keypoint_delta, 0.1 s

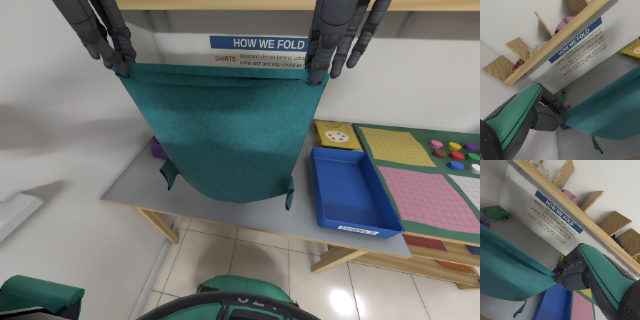R 102 81 240, 2 98 18, 14 -18 97, 0, tips 13 40 125, 21 53 126, 3 51 126, -12 47 122, -27 48 110. L -184 81 282, 3 98 18, -13 18 -97, 0, tips 16 -40 125, 21 -53 126, 5 -50 125, -12 -47 122, -27 -49 110. Base. Head 9 43. Camera 556, -1 74 67, 100 1 0

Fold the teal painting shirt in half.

R500500500t506536482i498479490m501490494r500501500l500500500 L500500500t504467483i498519491m500510495l500500500 B500500500 E499500
